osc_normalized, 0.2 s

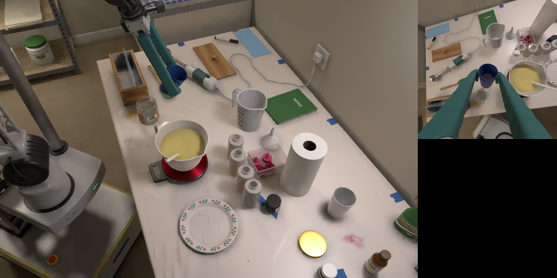R 475 415 265, 16 28 -95, 47 -87 -18, 72. Camera 968 -380 1041, -26 58 -77, 91 40 0

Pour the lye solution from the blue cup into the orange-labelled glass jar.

[-0.282, -0.085, -0.067, -0.019, 0.084, 0.133, 0.35]
